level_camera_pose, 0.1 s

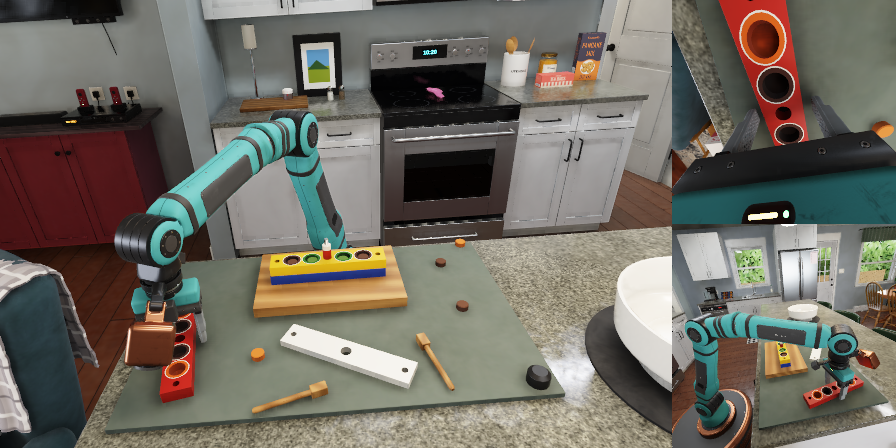R -330 577 622, 0 100 0, 97 0 25, 73. Base. Camera 610, -3 48 88, 100 5 0
R417644405500600500597500525073 B500500500

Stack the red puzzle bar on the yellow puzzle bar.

R417645405500600500597500525073
